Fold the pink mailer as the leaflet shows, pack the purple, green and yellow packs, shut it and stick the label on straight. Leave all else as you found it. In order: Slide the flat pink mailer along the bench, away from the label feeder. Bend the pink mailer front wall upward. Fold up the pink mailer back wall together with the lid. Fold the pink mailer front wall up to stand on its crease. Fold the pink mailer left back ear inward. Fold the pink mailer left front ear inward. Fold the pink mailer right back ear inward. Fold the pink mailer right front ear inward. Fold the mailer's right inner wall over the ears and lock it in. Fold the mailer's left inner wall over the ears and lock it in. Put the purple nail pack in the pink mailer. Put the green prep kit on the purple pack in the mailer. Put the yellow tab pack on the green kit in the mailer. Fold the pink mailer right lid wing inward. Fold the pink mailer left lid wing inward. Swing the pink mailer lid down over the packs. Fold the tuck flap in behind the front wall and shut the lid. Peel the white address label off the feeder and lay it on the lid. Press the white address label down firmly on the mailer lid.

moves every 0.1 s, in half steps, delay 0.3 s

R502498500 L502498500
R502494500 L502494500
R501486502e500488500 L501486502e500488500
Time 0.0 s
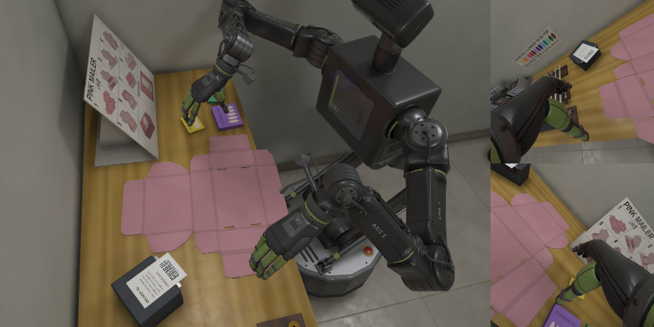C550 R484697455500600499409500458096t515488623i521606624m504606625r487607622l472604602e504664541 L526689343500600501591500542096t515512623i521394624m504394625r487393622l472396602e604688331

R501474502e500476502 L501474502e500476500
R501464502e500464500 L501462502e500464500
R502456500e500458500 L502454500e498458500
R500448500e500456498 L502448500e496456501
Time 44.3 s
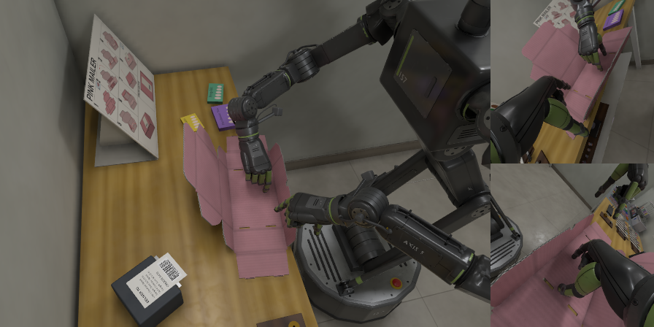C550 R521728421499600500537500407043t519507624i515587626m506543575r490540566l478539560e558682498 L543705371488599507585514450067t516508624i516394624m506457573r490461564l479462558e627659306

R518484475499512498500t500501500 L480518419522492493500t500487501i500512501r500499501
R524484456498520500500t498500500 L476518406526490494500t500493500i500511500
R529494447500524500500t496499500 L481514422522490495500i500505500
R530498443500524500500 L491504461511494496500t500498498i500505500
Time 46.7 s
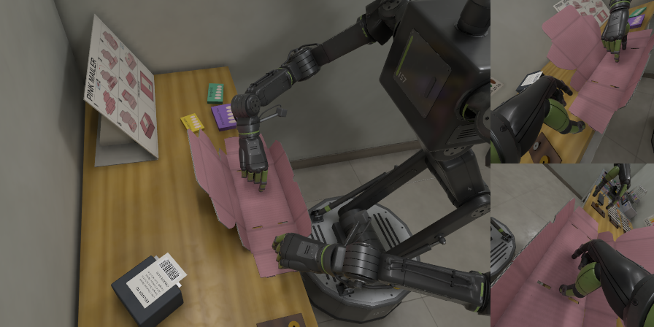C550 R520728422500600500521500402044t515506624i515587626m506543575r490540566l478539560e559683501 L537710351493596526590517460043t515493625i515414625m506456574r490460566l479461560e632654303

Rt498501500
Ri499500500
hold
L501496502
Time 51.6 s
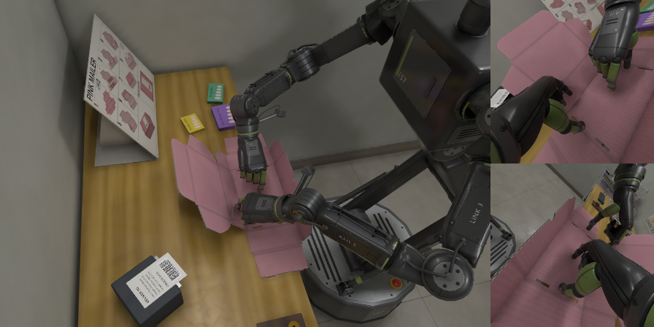C550 R519728422500600501521501402041t518509624i515587625m506543575r490540566l478539560e559683501 L518721387496597524594512467043t515493625i515414625m506456574r490460566l479461560e605675323

R501502502t498498500
R503508505498500500500t498498500
R505514505 L507492497
L523472481
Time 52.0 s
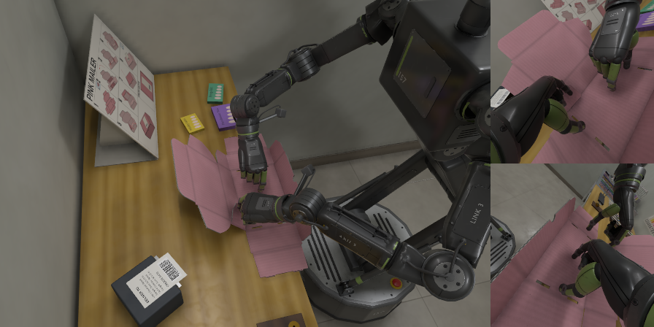C550 R520728422500600501521501402042t516508624i515587625m506543575r490540566l478539560e559683501 L518721387496597524594512467043t515493625i515413625m506456574r490460566l479461560e605675322

R503516507499500498500 L532452458i499499501
L524438442i499500501
L513440442498502501500t500502500i500499501
L527468461492512508500i500499500
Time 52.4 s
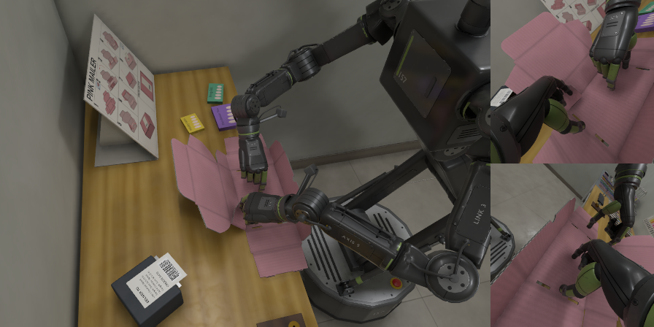C550 R520728422499600500521500402043t515507624i515587625m506543575r490540566l478539560e559683501 L521718385495597524594512467043t515493625i516413625m506456574r490460566l479461560e607673320

L547498484484524515500
L555510492481528520500
L557512495481526520500
L557512493479526518500
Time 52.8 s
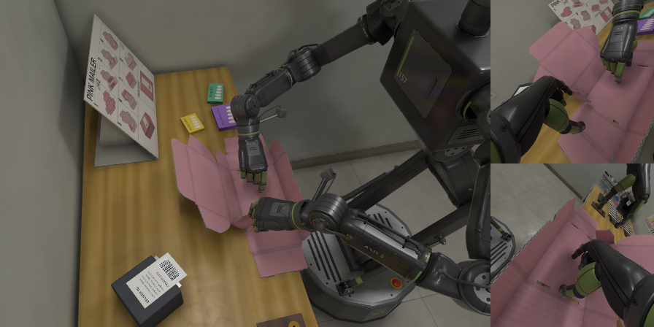C550 R520728421500600500521500402043t515507624i515587625m506543575r490540566l478539560e559683501 L526708373493598521592514463045t515494625i515412626m506456574r490460566l479461560e614665312

Rt499498500 L555510494481528518500
L553510494481528518500
L553510494481526518500
L553510494481526520500
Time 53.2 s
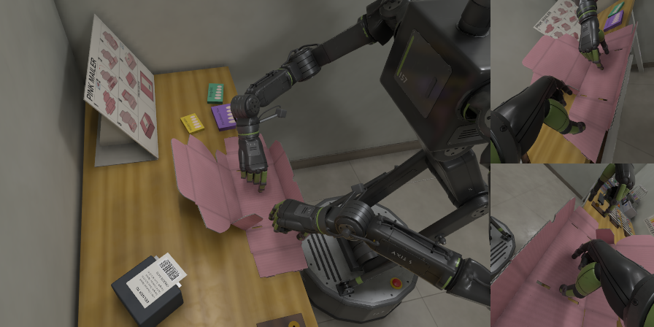C550 R520728422500600500521500402043t515507624i515587625m506543575r490540566l478539560e559683501 L538711370481598509580521443046t515495625i515411626m506456574r490460566l479461560e626660307

Rt500498500i499500500 L555510494481528520500
L553508494481528518500
Rt501497501i499500501 L550508495481526518500
Rt502497501 L550508495481526518500
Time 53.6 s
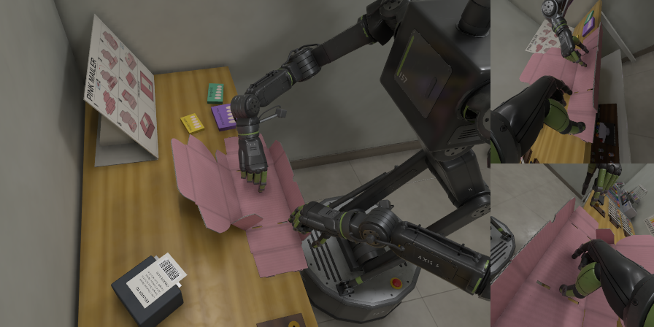C550 R520728422500600500521500402043t515507624i515587625m506543575r490540566l478539560e559683501 L549713368467594501563522425046t515495625i515411626m506456574r490460566l479461560e636653303

L548512497482526516500
R503516507t503498500 L531524499484522515500
L508538502487516511500
L482552506
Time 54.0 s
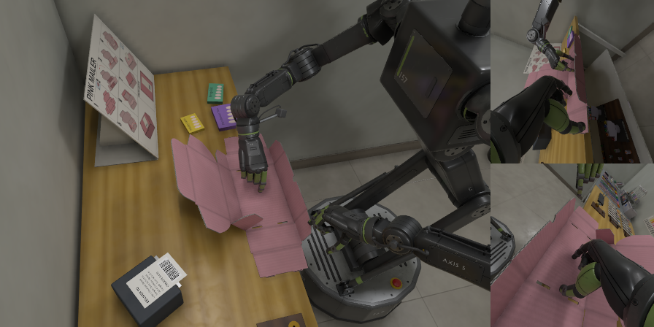C550 R520728421500600500521500402043t515507624i515587626m506543575r490540566l478539560e559683501 L560715366453588496543519412046t515495625i515411626m506456574r490460566l479461560e644645301

Ri501500499 L464552506498502501500
L453528499
L450504493
L452490495500500498500
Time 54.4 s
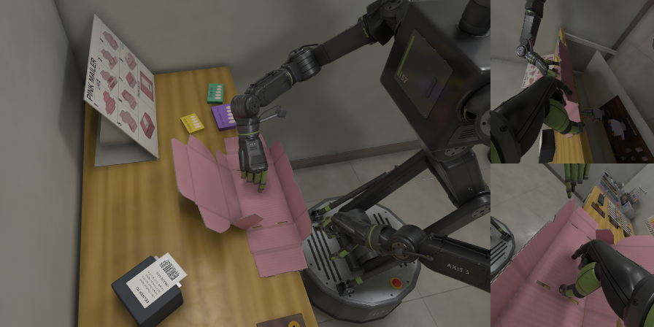C550 R520728421500600500521500402043t515507624i515587626m506543575r490540566l478539560e559683501 L562723366445583494530514406046t515495625i515411626m506456574r490460566l479461560e644648302

L452488501
L450488511499498494500
Ri499500500 L452488522498496489500e447508508
Rt502500500 L460486532497496485500i500499499
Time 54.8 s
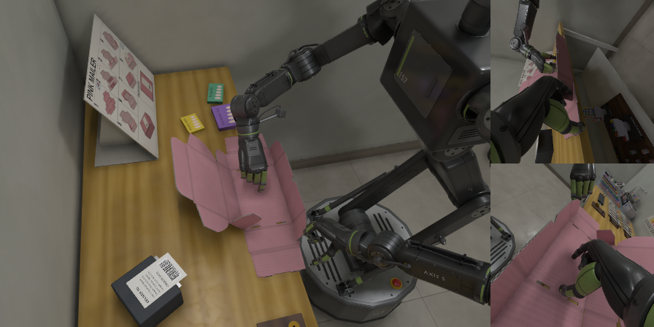C550 R520728421499600500521500402044t516506624i515586625m506543575r490540566l478539560e559683501 L552726365445583495530514406046t515495625i515412626m506456574r490460566l479461560e635651302

L468484542496496483500
Ri500501501 L483482547496496483500
Rt503501501 L496482552496494483500
L506486553496494483500i499498500
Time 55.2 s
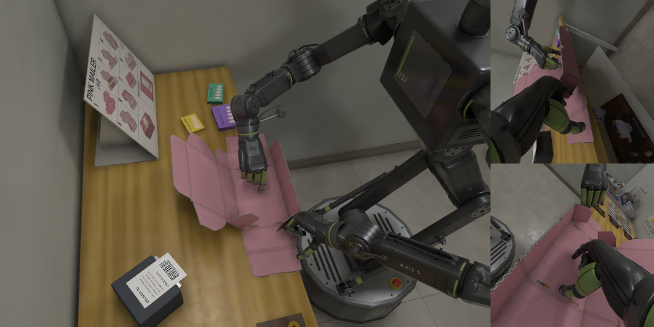C550 R520728422500600500521500402044t516506624i515586625m506543575r490540566l478539560e559683501 L542724369451587493532510406045t515495625i515413626m506456574r490460566l479461560e624653304

L513492550495496485500
L520502546493498484500
Rt502501500 L522508540495498485500
L515506524498498491500i501499500
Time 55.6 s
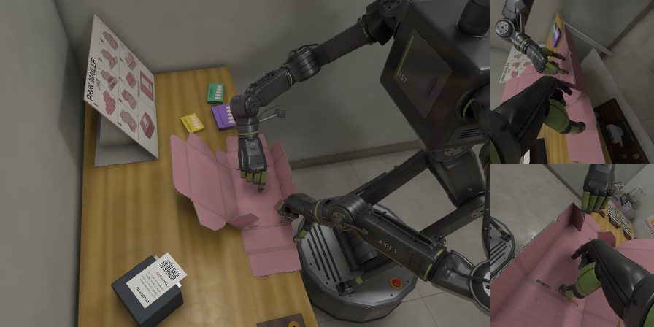C550 R519728422500600500521500402044t516506624i515587626m506543575r490540566l478539560e559683501 L541721380464593488536502407046t515495625i515412625m506456574r490460566l479461560e614657308

Rt502502500i500501499
L501498502
hold
hold
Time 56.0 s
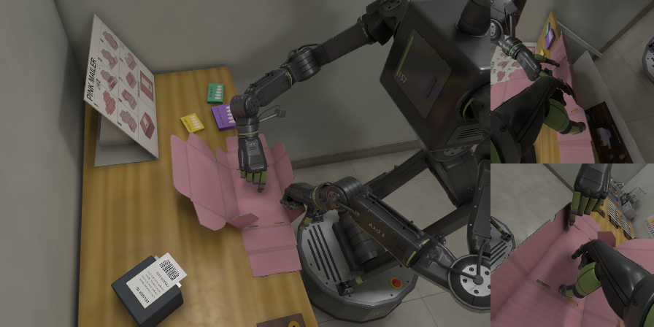C550 R519728422500600500521500402044t516507624i515587626m506543575r490540566l478539560e559683501 L545722387474595485538496407046t515495625i514411625m506456574r490460566l479461560e609661312

Ri500499500 Li501500501
hold
Rt503502501
Li500501500
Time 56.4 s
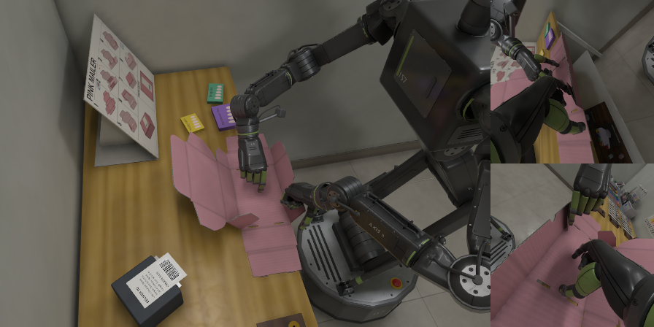C550 R519728422500600500521500402044t516507624i515587625m506543575r490540566l478539560e559683501 L545722387474595485538496407046t515495625i515411625m506456574r490460566l479461560e609661312

Rt503503501i500499501
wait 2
Li500500499
hold
Ri500500499
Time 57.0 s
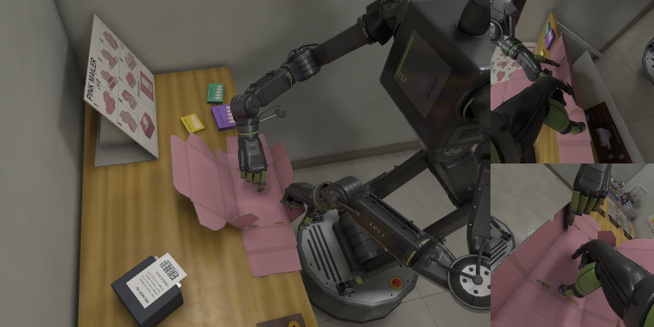C550 R519728422499600500521500402043t516507625i515586626m506543575r490540566l478539560e559683501 L545722387473595485537496407046t515495625i515412626m506456574r490460566l479461560e609661312

L500494498499500498500
Rt502503500i500501499 L493474484501500496500
Ri500501500 L488454473502500492500
L494448472504500481500
L501450478507500469500
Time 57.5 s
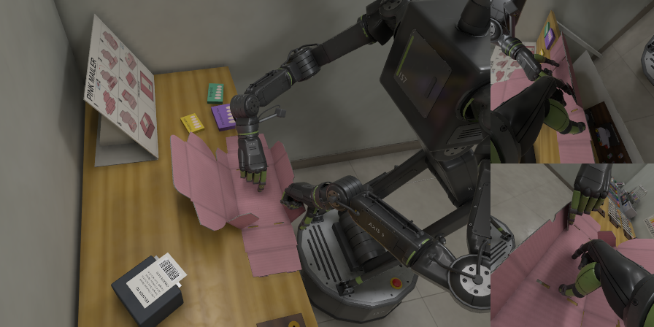C550 R519728422499600500521500402043t516507625i515586625m506543575r490540566l478539560e559683501 L545721386475596485537495407046t515495625i515411625m506456574r490460566l479461560e609660312

L504452481508500465500
L506456485510500467500
L506474493506500481500
L502490500
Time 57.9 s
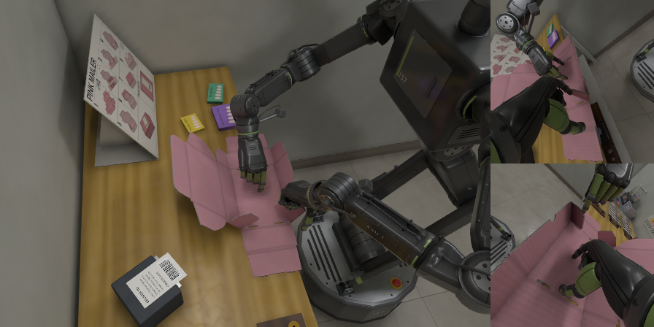C550 R519728422499600500521500402043t516507624i515587625m506543575r490540566l478539560e559683501 L545711380491599488537492407046t515495625i515412625m506456574r490460566l479461560e608653309

hold
hold
Rt503503500i500500501
hold
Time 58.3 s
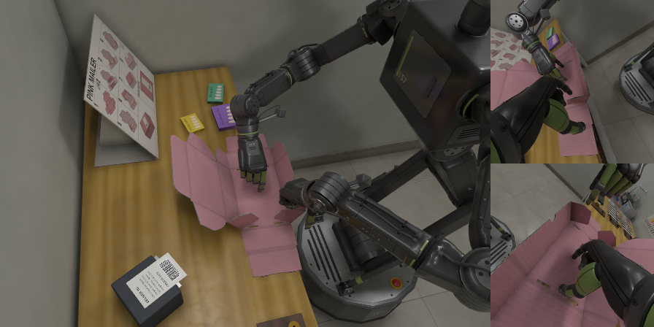C550 R519728422499600500521500402043t516507624i515587625m506543575r490540566l478539560e559683501 L546706379503600492536492407046t515495625i515412625m506456574r490460566l479461560e606650309

hold
L502500509500488498500
L505500515500474498500
L506500520498466500500
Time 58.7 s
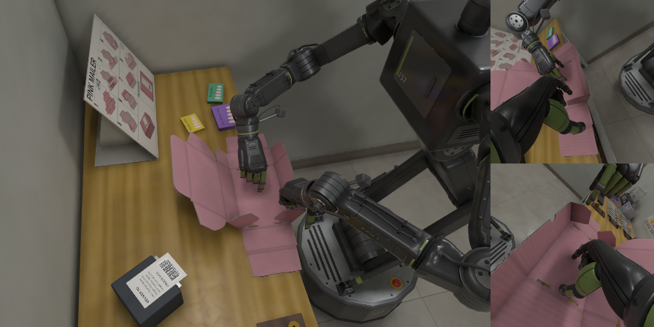C550 R519728422500600500521500402043t516507624i515587626m506543575r490540566l478539560e559683501 L546706379503600492536491407046t515495625i515412625m506456574r490460566l479461560e606650309

Rt503504500i500500499 L503502521498464500500
L503502523498464500500
L503500523498464500500
L503500523498464500500
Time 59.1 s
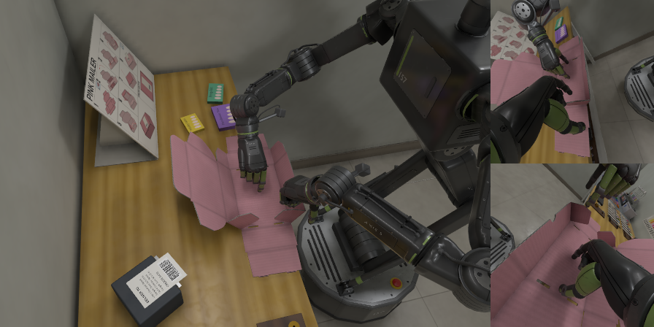C550 R519728422500600499521500402043t516507624i515587626m506543575r490540566l478539560e559683501 L546706382505600492553490416046t515495625i515412625m506456574r490460566l479461560e606650309

L500500525500464498500
Rt503505501 L500500527500464498500e480512514
L500500525498464500500
L500500525498464500500
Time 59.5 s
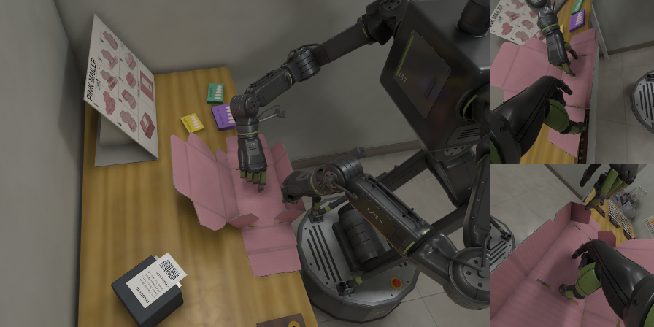C550 R519728422500600500521500402043t516507624i515587625m506543575r490540566l478539560e559683501 L547707387508599493574489433046t515495625i515412625m506456574r490460566l479461560e604653311

L500500527500464500500
L498502526500464500500
Ri500499501 L498504526499464498500
L498512528499466498500
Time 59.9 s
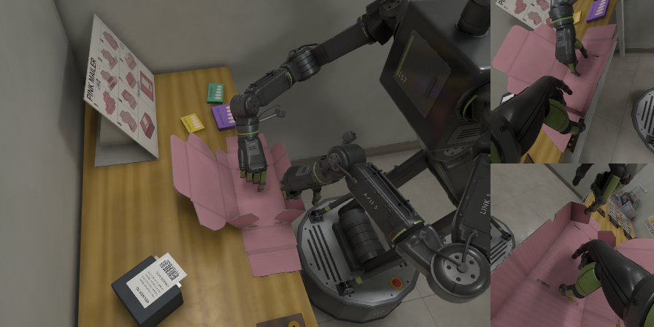C550 R519728422499600500521500402043t516507624i515587625m506543575r490540566l478539560e559683501 L547707392511599495589488456046t515495625i515412625m506456574r490460566l479461560e599657315

L495524530498466500500
L497548524498478500500
Ri500499500 L496566516500492500500
L483558504e501518513
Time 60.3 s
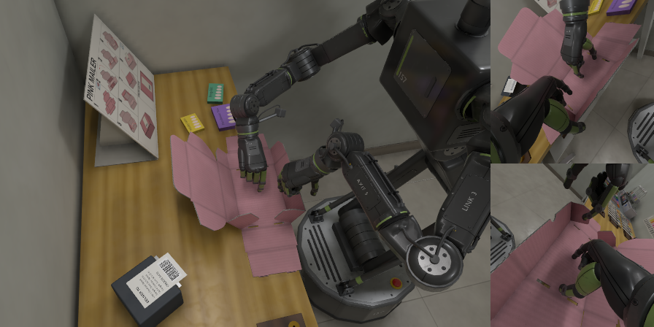C550 R519728422499600500521500402043t516507624i515587626m506543575r490540566l478539560e559683501 L547710398513599498597486481046t515495625i515412625m506456574r490460566l479461560e593663322

L464536498
L452518495
R507514504 L452510495
R511490505 L464518494t500498500
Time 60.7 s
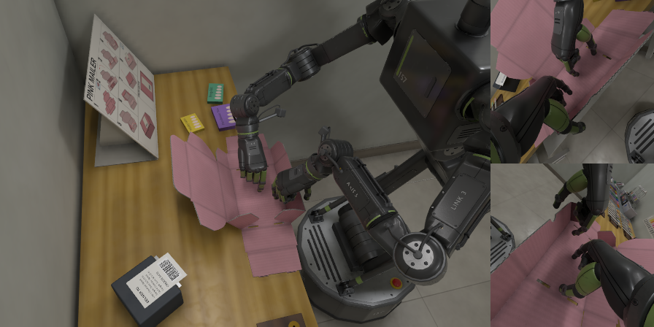C550 R519728422499600500521500402043t516507624i515587626m506543575r490540566l478539560e559683501 L543722401514599498598486488046t515495625i515412625m506456574r490460566l479461560e592669327

R515460507 L484530498
R518432512t499499500 L498522500t500498500
R525426516500500502500t497496500i500501500 L506514499t500498500i500497501
R527428518
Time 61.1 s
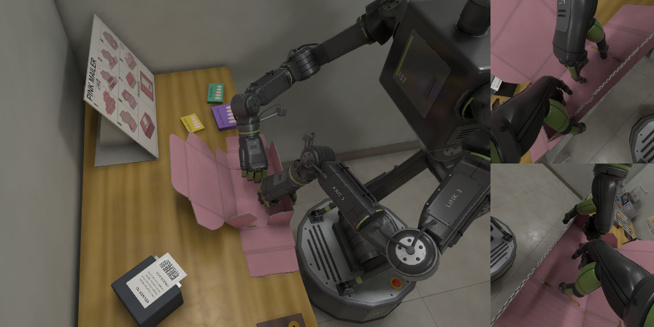C550 R521727423500600500521500402039t518511625i515586626m506543575r490540566l478539560e559683502 L534726400514599498598486488046t515496624i515412625m506456574r490460566l479461560e590669330

R524434520t498497500 Li501496501
R507458532497512497500 Li501495501
R489488547493528494500
R481506557492536492500 Li501493500
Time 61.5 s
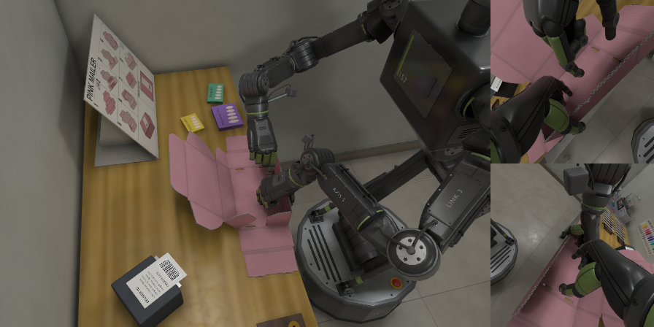C550 R526711426499600499521500402042t516508625i515587626m506543575r490540566l478539560e558680507 L533726400511599499599489488044t515495624i514415625m506456574r490460566l479461560e590670330

R478508559492536492500
R479508557491536494500 Li502491499
R479508555493536494500
R479508555493538494500 Li502490500
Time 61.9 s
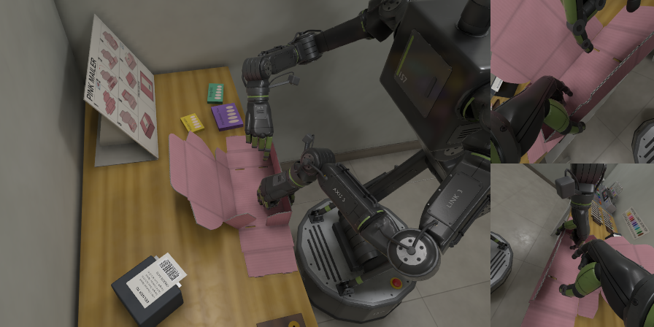C550 R524708436503600494500494400043t515507625i515587626m506543575r490540566l478539560e563680517 L533726400511599499599489488043t515494624i514415626m506456574r490460566l479461560e590670330

R478506552491538494500 Li502490500
R478506550491536494500
R478506550491536494500 Lt500500499i502489499
R478508550493536494500
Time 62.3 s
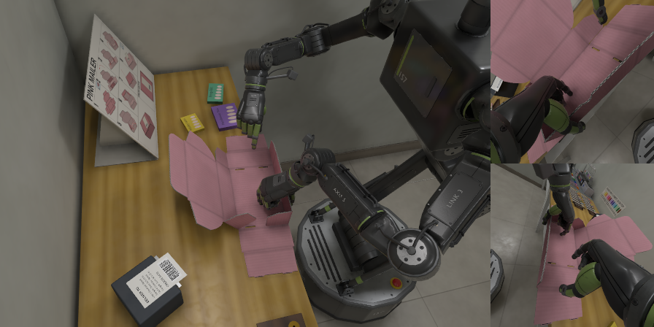C550 R519710448504599486472488405043t515507625i515587626m506543575r490540566l478539560e572680528 L534726400511599499599489488044t515494624i515415626m506456574r490460566l479461560e590670330

R477508548494536492500 Li502488499
R468512542494536492500
R457520533496536493500 Li502488499
R442536511500532490500 Lt499500501
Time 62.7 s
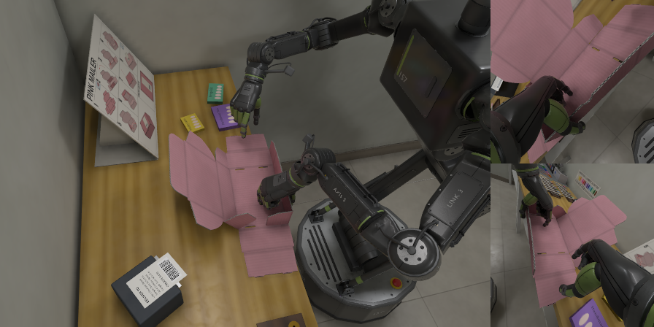C550 R515711459504598479447484417043t515507625i515587626m506543575r490540566l478539560e580679536 L534726400511599499599489488044t515494624i515414626m506456574r490460566l479461560e590670330

R427548487505524489500
R430552467508516492500 Lt499500501
R441546454508512494500
R472528444505506495500
